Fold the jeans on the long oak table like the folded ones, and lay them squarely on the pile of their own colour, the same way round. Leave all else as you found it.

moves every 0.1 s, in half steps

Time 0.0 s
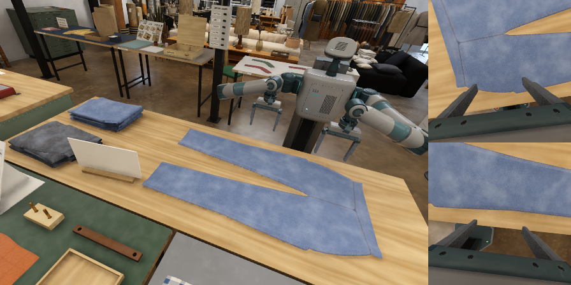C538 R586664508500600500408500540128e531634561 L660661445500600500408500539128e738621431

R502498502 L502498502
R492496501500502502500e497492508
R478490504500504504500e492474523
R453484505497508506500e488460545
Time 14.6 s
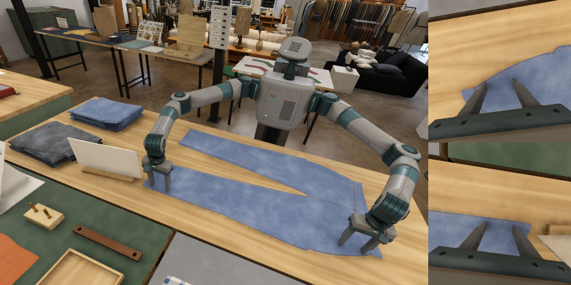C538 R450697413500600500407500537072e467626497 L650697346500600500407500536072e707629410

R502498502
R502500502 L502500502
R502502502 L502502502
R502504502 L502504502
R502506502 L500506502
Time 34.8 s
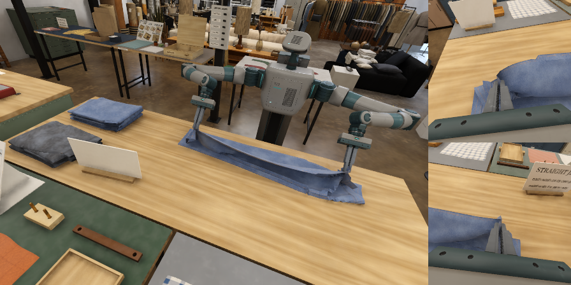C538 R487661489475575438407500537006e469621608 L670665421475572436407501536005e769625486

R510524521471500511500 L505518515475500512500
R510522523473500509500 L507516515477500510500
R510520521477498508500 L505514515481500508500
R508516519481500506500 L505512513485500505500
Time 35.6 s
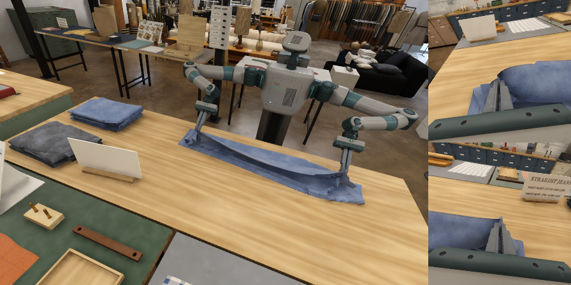C538 R489667494470558424407500537006e471624621 L671670424471558424407500536005e774628494

hold
R500498502 L502498502
hold
hold
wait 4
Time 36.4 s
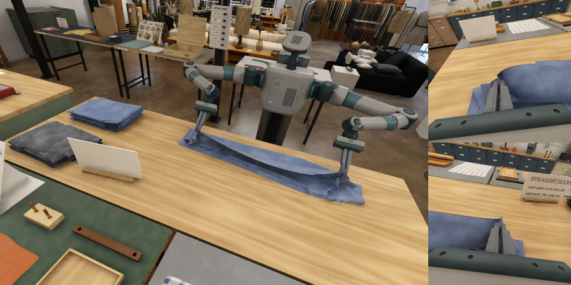C538 R489667494470557424407500537006e471624621 L671670424470557424407500536005e774628494

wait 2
R500500502e500492498 L502500500e498492498
Re500486498 Le500486498
Re500478496 Le498480498
Re499474494 L500500502e496476498
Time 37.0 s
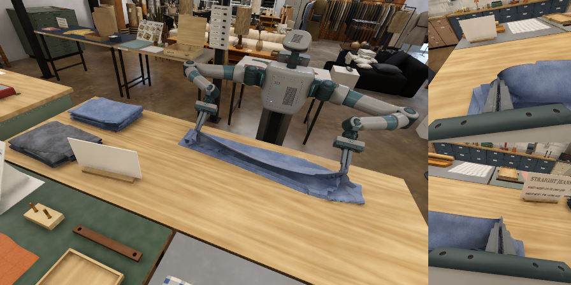C538 R489668494470557424407500537006e471622621 L672670424470557424407500536005e774626494

Re499468494 Le496472496
Re499464492 Le496468496
Re499464492 Le496468496
R502498502e499464492 L502496502e496468498
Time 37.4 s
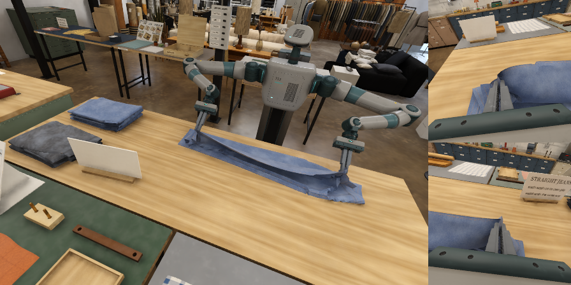C538 R489668494470557424407500537006e471617620 L671670424470557424407500536005e774621494

Re499468492 Le496472498
R502496502
Re499480494 Le496482498
hold
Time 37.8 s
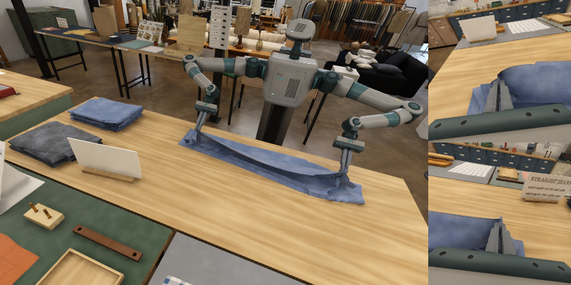C538 R489668494470557424407500537006e471612619 L671670424470557424407500536005e773617493

L502496502
hold
hold
hold
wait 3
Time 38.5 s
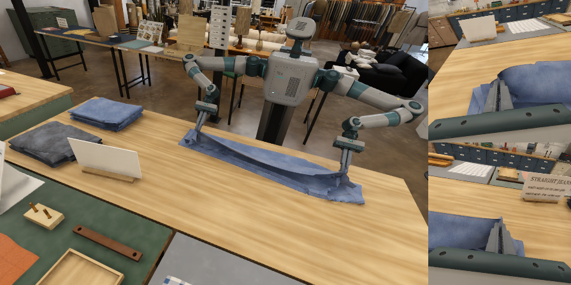C538 R489667494470557424407500537006e471611619 L671670424470557424407500536005e773616493

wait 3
R500498500 L500498500 B499500500
R498498498 L498498496 B498500500
R497498494 L497496492 B496500500
R495496489 L497496488 B493500500
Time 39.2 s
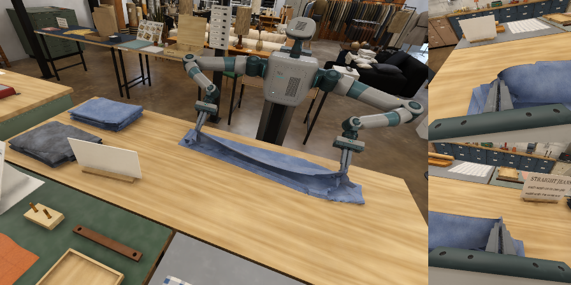C538 R489668494470558424407500537006e471611619 L671670424470558424407500536005e773616494

R493496485 L496496483 B491500500
R494496481 L494496479 B490500500
R490498475 L490498475 B489500500
R489498471 L489498471 B487500500
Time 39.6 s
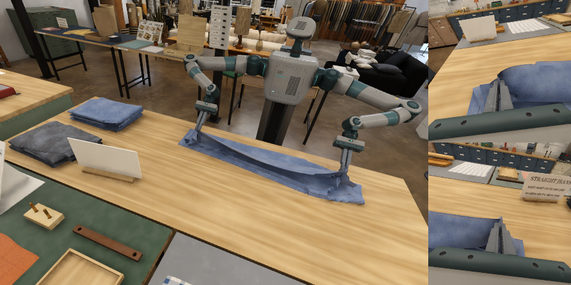C538 R489668495470558424407500537006e472612621 L672670425470557424407500536005e773617496

R489498469 L489498469 B486500500
R487496469 L489498469 B486500500
R487496465 L489498467 B485500500
R486496462 L488498463 B484500500
